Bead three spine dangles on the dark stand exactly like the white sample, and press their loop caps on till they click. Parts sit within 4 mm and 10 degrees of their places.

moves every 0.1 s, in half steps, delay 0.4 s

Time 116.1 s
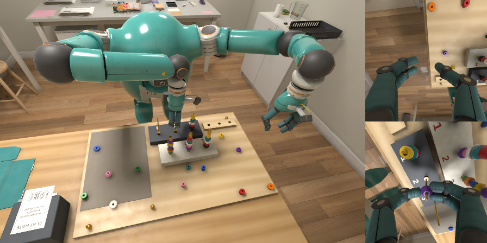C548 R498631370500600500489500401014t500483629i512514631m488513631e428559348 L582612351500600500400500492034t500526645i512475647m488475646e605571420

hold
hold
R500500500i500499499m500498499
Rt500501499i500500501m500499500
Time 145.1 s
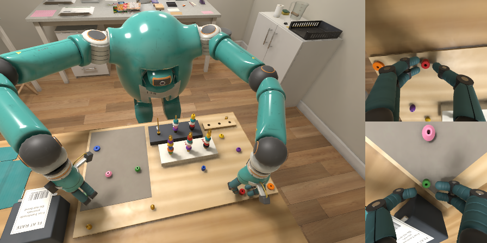C548 R426644304500600500586500448033t500474630i512524630m488524631e375575357 L554648310500600500400500493024t500521645i512479646m488481647e572587383

Lt500496500i500504500m500506500
Lt500501500i500504500m500501499
Li500505500m500500499
Lt500497499i500501500m500504499
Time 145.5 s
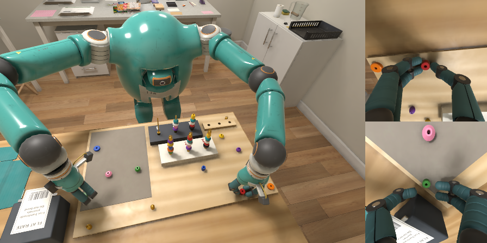C548 R426644304500600500586500448033t500474630i512524630m488524631e375575357 L554648310500600500400500493014t500516645i512484646m488486647e572587383

L500494500t500494498m500504499
L500484500m500505499
L499468502i500501499
L494456507t500497499
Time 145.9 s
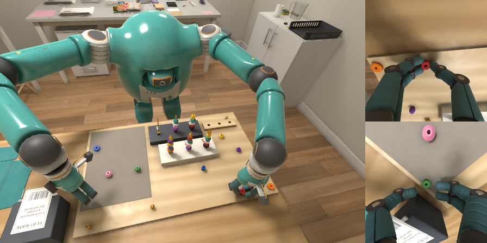C548 R426644304500600500586500448033t500474630i512524630m488524631e375575357 L554648310500600500400500493012t500517646i512487647m488488647e572587383

L482448520
L465446536
L449440554
L435436566
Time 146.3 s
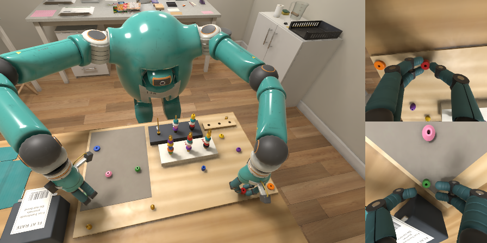C548 R426644304500600500586500448033t500474630i512524630m488524631e375575357 L554645310500600500400500493010t500515645i512486647m488488647e573586383

L431436572499498502500
L429436571e516464517
L429432573e504456509
L431436574
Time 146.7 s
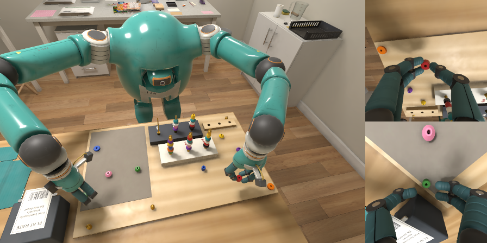C548 R426644304500600500586500448033t500474630i512524630m488524631e375575357 L547633318500600500400500493010t500515645i512487647m488489647e577580386

L429450573
L429466571
L424478576
L418486582
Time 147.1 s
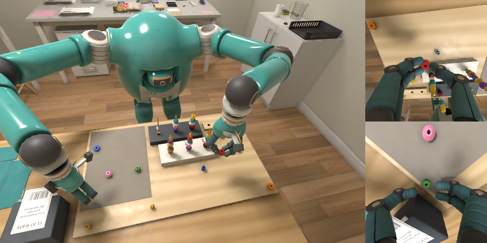C548 R426644304500600500586500448033t500474630i512524630m488524631e375575357 L532618334500600499400500492010t500515645i512487647m488489647e581572390

L417490586
L419492585
L432498570
L449504552e474486488
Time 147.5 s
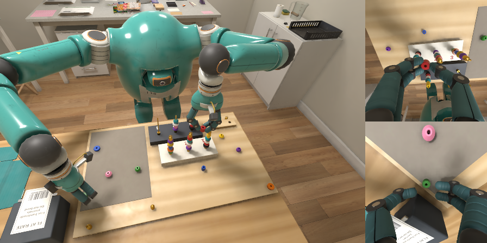C548 R426644304500600500586500448033t500474630i512524630m488524631e375575357 L517610350500600499400500492010t500515645i512487647m488489647e579567389

Re502496499 L473504528
hold
L500500500
hold
